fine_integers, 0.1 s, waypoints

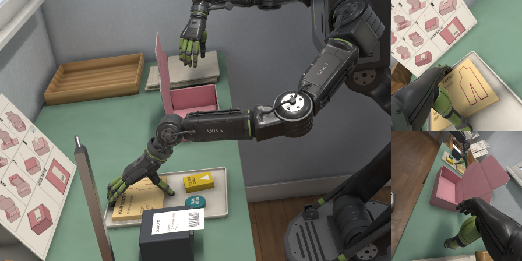R 476 -236 915, 11 3 -99, 34 94 7, 83, tips 15 -2 125, 21 96 126, 4 95 125, -13 96 122, -27 96 106. L 649 391 785, 1 2 -100, -100 4 0, 96, tips 15 29 113, 21 -122 113, 4 -125 113, -13 -123 111, -29 -118 91. Base. Camera 416 1632 1598, 5 -89 -46, -99 1 -14
47586,-23646,91468,5343,29894,764,8262,1524,-238,12459,2140,9559,12567,369,9490,12493,-1290,9615,12171,-2748,9633,10644,64871,39070,78493,-21676,22493,168,9600,1484,2900,11323,2079,-12162,11330,375,-12461,11303,-1251,-12291,11134,-2864,-11818,9127,0,0,0

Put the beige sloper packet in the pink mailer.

47527,-23638,91458,5280,29913,786,8260,1530,-278,12455,2145,9569,12566,371,9425,12495,-1293,9603,12172,-2733,9622,10602,64822,39040,78975,-21595,22629,201,9348,1684,-900,12623,2079,-10362,12030,375,-11161,11703,-1253,-11874,11459,-2869,-11572,9370,77,-12,-1
